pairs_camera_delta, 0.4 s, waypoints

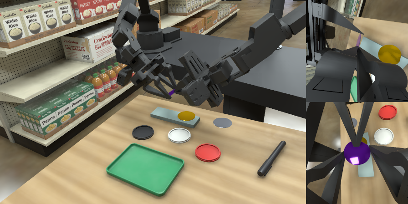R 49 -29 722, 67 74 10, -43 48 -76, 50. L 66 -30 701, -62 30 73, 58 80 17, 0. Camera 415, -8 -87 -49

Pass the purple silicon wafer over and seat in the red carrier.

R: position x=+0 y=+0 z=+0 grip=+16 | L: position x=+0 y=+0 z=+0 rotation rx=+0.1 ry=+0.0 rz=+0.0 grip=-1
